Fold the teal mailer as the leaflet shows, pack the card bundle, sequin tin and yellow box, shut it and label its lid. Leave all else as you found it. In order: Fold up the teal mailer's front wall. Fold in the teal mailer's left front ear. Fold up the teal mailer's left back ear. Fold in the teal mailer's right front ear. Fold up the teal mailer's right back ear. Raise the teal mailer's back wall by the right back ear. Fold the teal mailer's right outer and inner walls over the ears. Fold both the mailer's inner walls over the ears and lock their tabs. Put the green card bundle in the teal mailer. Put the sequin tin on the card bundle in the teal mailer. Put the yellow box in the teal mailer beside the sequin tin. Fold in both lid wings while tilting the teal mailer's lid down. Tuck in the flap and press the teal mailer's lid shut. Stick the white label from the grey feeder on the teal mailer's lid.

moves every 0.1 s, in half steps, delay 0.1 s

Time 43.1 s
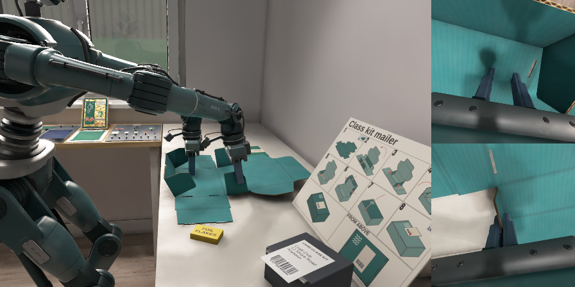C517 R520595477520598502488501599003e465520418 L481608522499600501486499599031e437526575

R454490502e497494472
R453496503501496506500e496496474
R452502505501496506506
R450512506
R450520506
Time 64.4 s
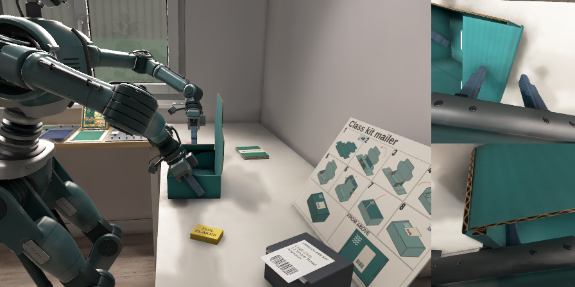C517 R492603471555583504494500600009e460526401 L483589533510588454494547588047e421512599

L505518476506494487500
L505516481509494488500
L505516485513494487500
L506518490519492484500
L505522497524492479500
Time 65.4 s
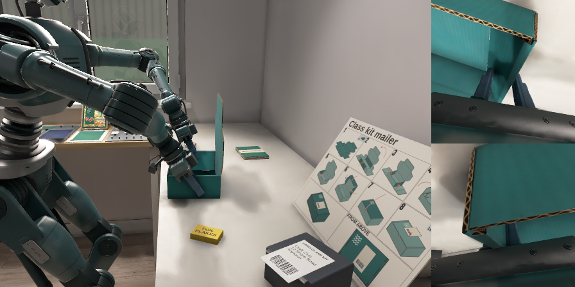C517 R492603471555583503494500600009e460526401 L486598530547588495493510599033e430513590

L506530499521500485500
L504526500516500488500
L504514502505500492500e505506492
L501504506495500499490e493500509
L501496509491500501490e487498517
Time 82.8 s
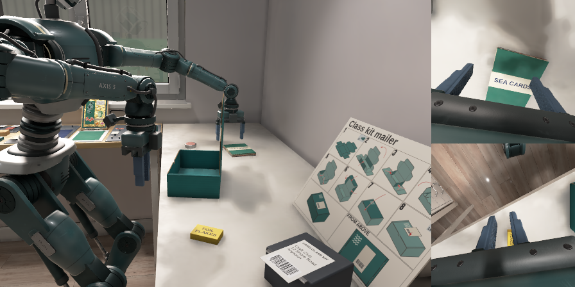C517 R454574427501600499513501599024e412506364 L510596601500600500595500532102e444511600

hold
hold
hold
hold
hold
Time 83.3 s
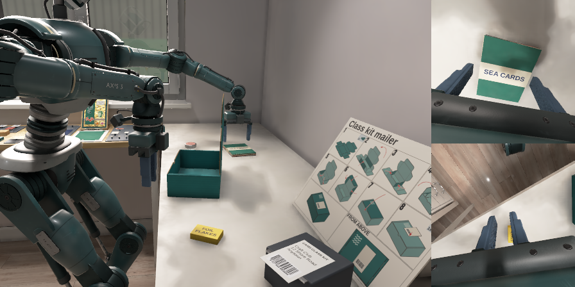C517 R461574423501600500517500599024e419506363 L525595595500600500596500528102e457510598

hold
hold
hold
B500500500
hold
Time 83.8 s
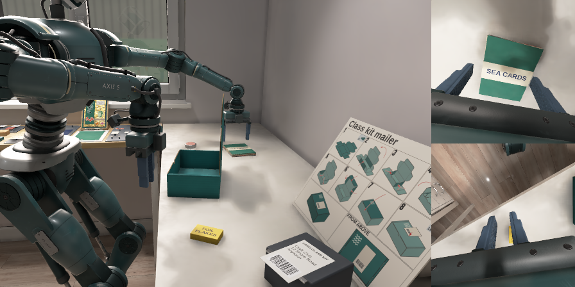C517 R461574423500600500517500599024e418506363 L524596594500600500596500528102e457510597

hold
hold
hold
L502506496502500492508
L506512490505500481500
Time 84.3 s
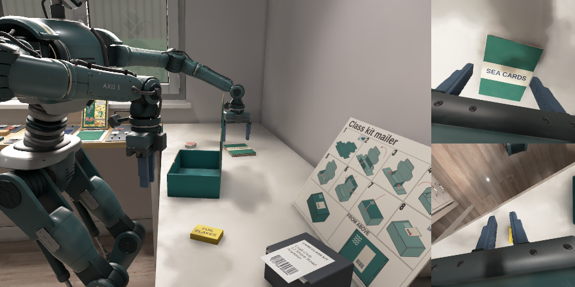C517 R461574423500600500517500599024e418506363 L525596594501600500596499528102e456510598

L505514485506502478500
L505514485506502478500
L506518490504500484500
L505522492503500489500
L505524497
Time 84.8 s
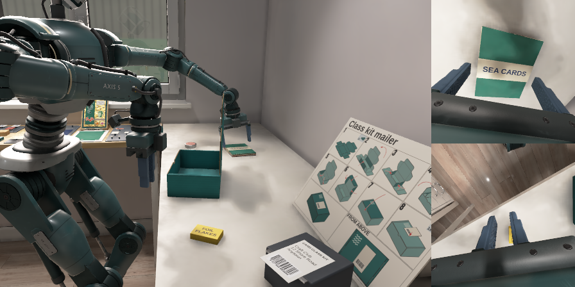C517 R461574423500600500517500599024e418506363 L526600591518598505595481527110e453510602

L509522499
L514516503498500504500
L515510505498500508500
L509510504497500514500
L505512501495500519500
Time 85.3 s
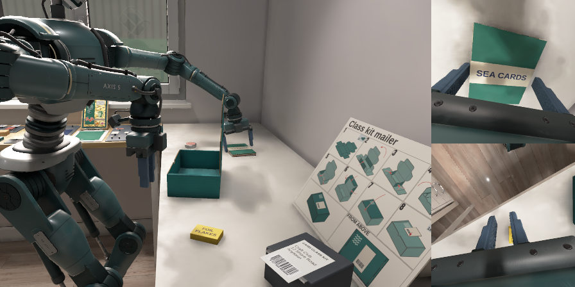C517 R461574423500600500517500599024e418506363 L529605592515599505595484527110e457515596

L505514501494500522500
L504512500495500519500
L502508499497500511500
hold
hold
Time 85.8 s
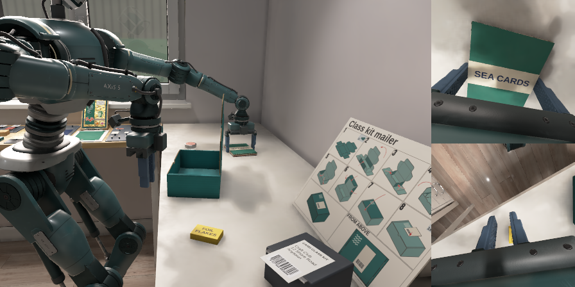C517 R462574423500600500517500599024e418506363 L530607592500600500596500527110e462522586

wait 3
L499502503
hold
hold
L501502502500500500491
hold
L500502500
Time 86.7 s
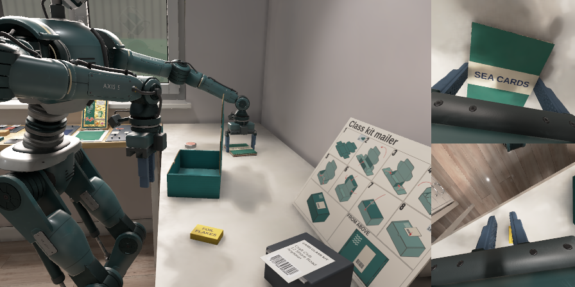C517 R461574423500600500517500599024e418506363 L530607592500600500596500527108e462522586

hold
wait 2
L500468500
L500436500e494450529
L501440502
L500466500
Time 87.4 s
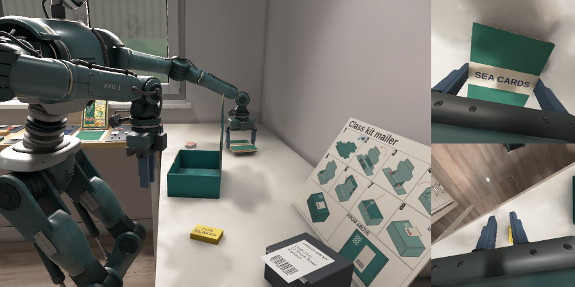C517 R461574423500600500517500599024e418506363 L530599592500600500596500527107e461514591

L500488500
hold
L500498500
hold
B499500501
B491501506
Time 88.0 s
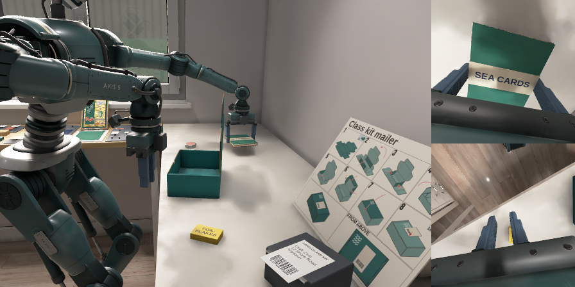C517 R462574423500600500517500599024e418506363 L530596592500600500596500527107e460513591

B476502515
B461503525
B453503530
B454503529
B463502523
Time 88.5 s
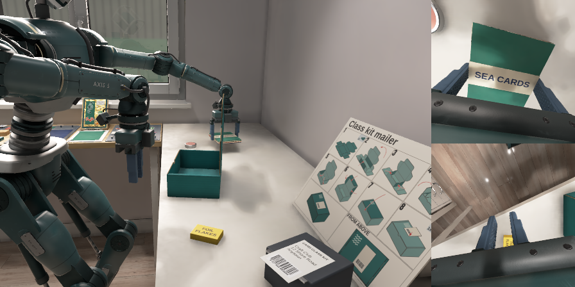C517 R449574432500600500509500600024e410506369 L504596606500600500594500535107e432513601

B478501514
hold
hold
hold
hold
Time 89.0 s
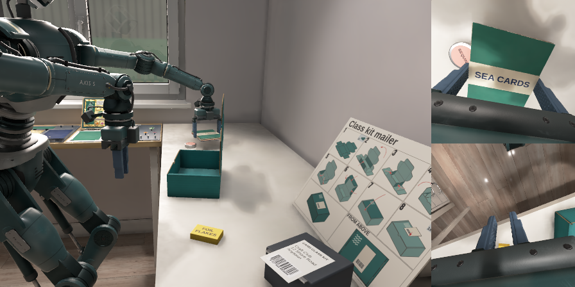C517 R444574435500600500506500600024e408506370 L493597611500600500593500538107e424513602

hold
hold
hold
hold
L483486459500506500500
L467474417500510500500
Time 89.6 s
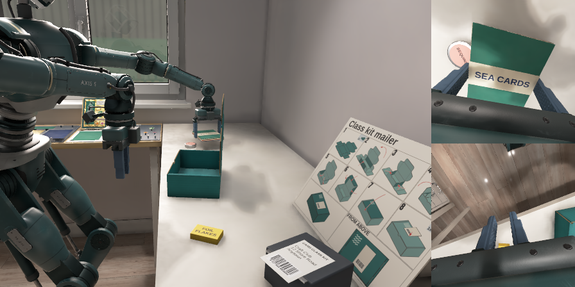C517 R444574435500600500506500600024e408506370 L492596610500600500593500538107e422511604

L458468402500512500500
L458470402500512500500e487462517
L458472402500512500500e494464506
L461472402498512501500e502468496
L461472402498512501500e508476490
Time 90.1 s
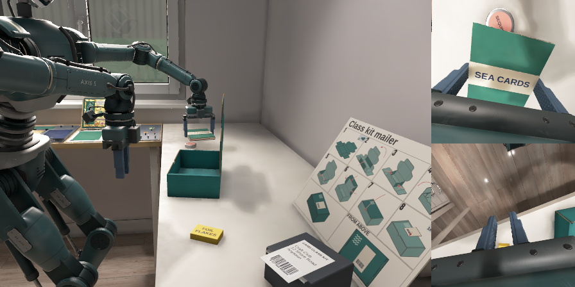C517 R444574435500600500506500600024e408506370 L481589583501600500596499527107e419501608

L465472402498512501500
L473476400500512500500
L482482399501512502500
L495486398501512502500
L504492397498512501500e545492438
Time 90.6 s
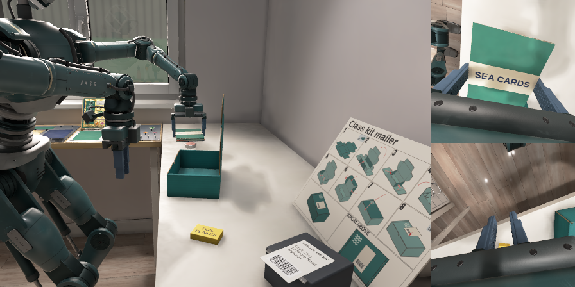C517 R444574435500600500506500600024e408506370 L475582555500600501599500515107e426498600

L515496396498512501500
L522498396500512500500
L524500395499512498500
L527500396499512498500e535512414
L526502399500512500500e531514407
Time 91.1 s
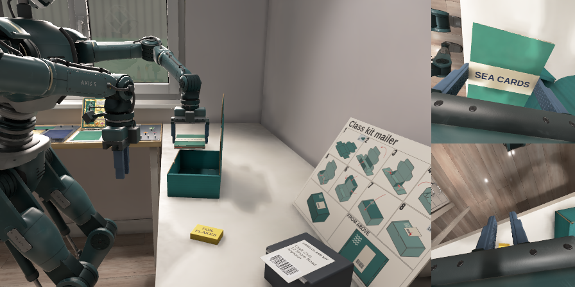C517 R444574435500600500506500600024e408506370 L481582527500600500600500504107e438500578

L523506402500510500500e523518410
L520518421499508498500e518524420
L515536442499506498500
L508554467499504498500
L505568485500502500500
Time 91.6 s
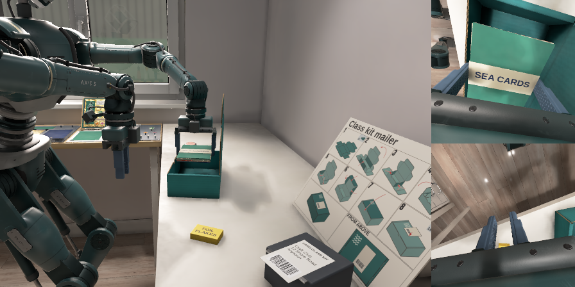C517 R444574435501600500506500600024e408505370 L486588505500600500600500496107e442508558

L502572496
L499568498
L500550500499500498500
L500530500
L500518500e500506493
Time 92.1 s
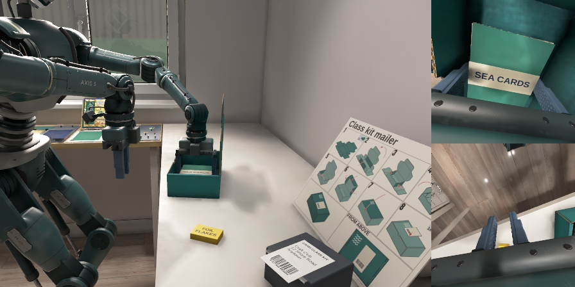C517 R444574435500600500506500600024e408505370 L487604504500600500600500495107e441518554

L500516500
hold
L500502500500500500510
hold
hold
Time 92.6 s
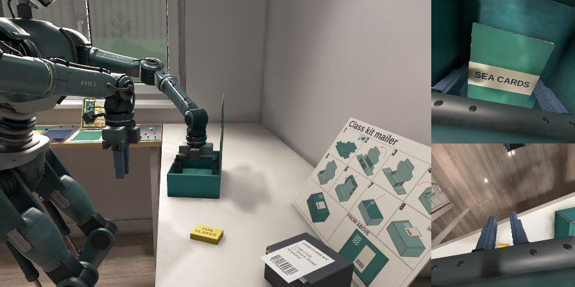C517 R443574435500600500506500600024e408506370 L487607504500600500600500495110e441519553

hold
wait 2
L500462500
L500422500
L500408504e505440527
L499414505e503442521
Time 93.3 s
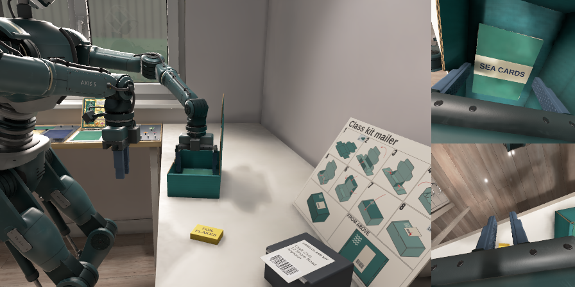C517 R443574435500600500506500600024e408506370 L487594504500600500600500495110e442511557

L498430520
L496450537501502502472
L495472561500504500500
L490492578500504500500
L490504589500504500500e480488577
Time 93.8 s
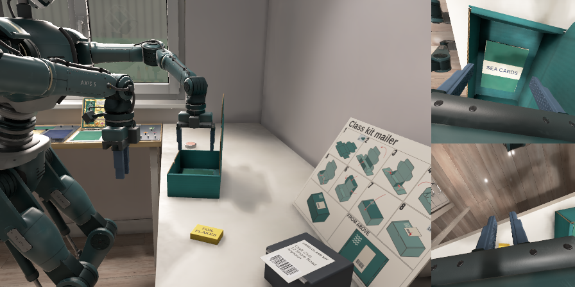C517 R444574435500600500506500600024e408506370 L485582517500600500600500493091e440502571

L489508595500506500500e478490573
L490510597e472494575
L490512597501504502500e471500568
L490510597501506502500e467500566
L488510598e463502566
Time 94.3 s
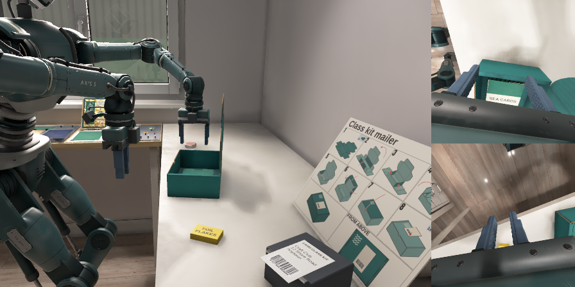C517 R444574435500600500506500600024e408506370 L481585543500600500599500488082e432501591

L489510595500504500500e463502559
L489512595500506500500e459502557
L490510597e459502552
L490510597502504499500e459502548
L490510597502504499500e460502542
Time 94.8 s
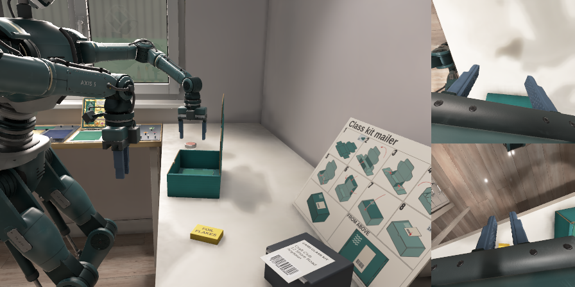C517 R444574435500600500506500600024e408506370 L478587570500600500599500484082e421501606

L490510597501504502500
L490510597500506500500
L488510598500506500500
L488512598500504500500
L490510589502504499500e475504520
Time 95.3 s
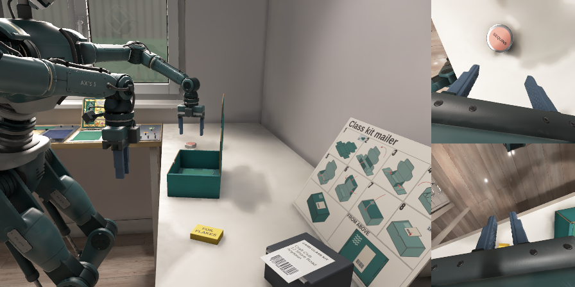C517 R443574435501600500506500600024e407506370 L474590597500600499598500480082e409504616

L495506554e486500511
L499500517
hold
hold
hold
hold
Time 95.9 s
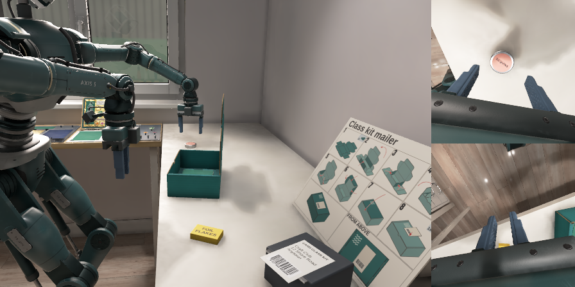C517 R444574435500600500506500600024e408506370 L473591604500600500598500479082e407504618

hold
L501500497
hold
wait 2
L498530501
L497560502498498501486
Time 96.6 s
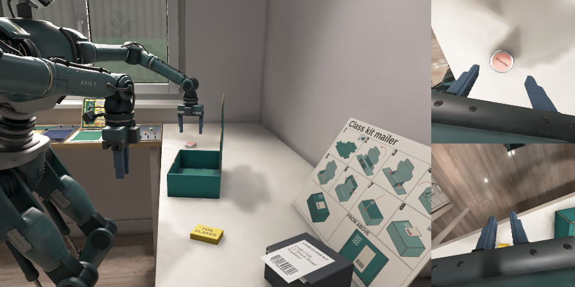C517 R443574435501600500506500600024e408506370 L473595604500600500598500479081e408505617

L495564503
L498552501
L498542501
L500536500
L500520500
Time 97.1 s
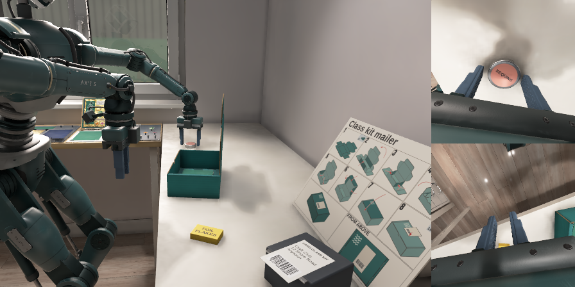C517 R444574435500600500506500600024e408506370 L472607604500600500598500479068e411512615

L500506500
hold
hold
L500502500500500500482
hold
hold
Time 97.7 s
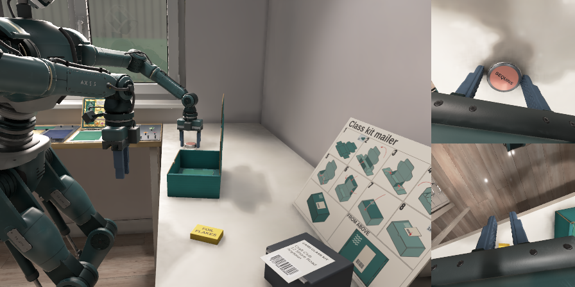C517 R443574435501600500506500600024e408506370 L472608604499600500598501479058e411512614

hold
hold
hold
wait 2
L501468497e492476507
L502438492e487462513
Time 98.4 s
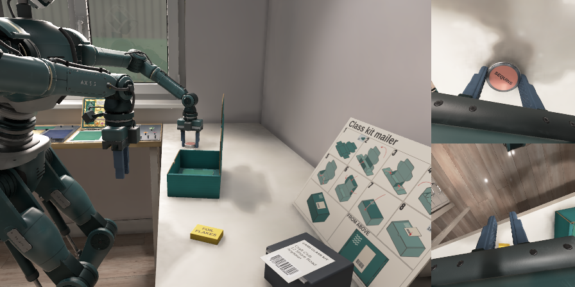C517 R444574435500600500506500600024e408505370 L473605604500600500598500479054e410510615

L506436466500498500500e496466505
L507456438501496502500e514476492
L513470413500496500500
L515478400500496500500
L517480395500494500500
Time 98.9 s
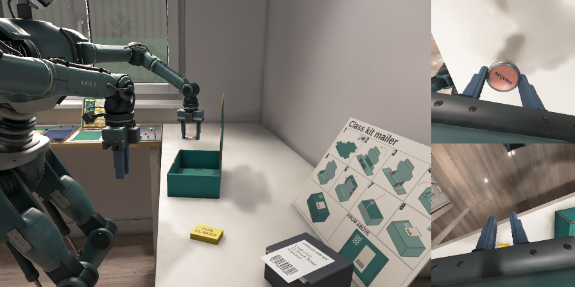C517 R443574435500600500506500600024e408506370 L476594586500600500598500482054e415504612

L516482393498494501500e544492457
L516482393498496501500e546490452
L516482393500496500500e548490444
L514484394500494500500e546490440
L515482396500494500500
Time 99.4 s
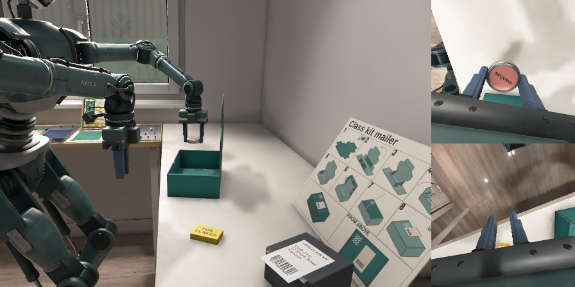C517 R443574435500600500506500600024e407506370 L480589556500600500599500488054e428502598

L517480395499494498500
L515484396498494501500
L515482396498496501500e537498422
L515484396500496500500
L515494407499496498500
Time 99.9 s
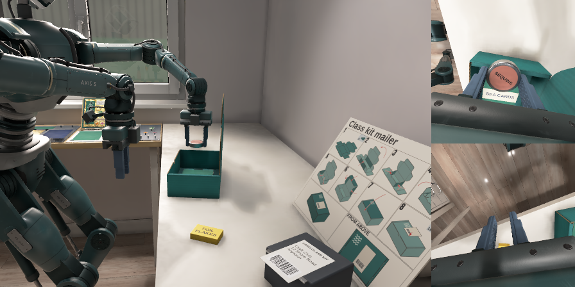C517 R444574435501600500506500600024e408506370 L486584527500600500600500493054e438502578

L512510423499496498500
L509532448
L505552469500498500500
L502564487e504536472
L500566496e501532478
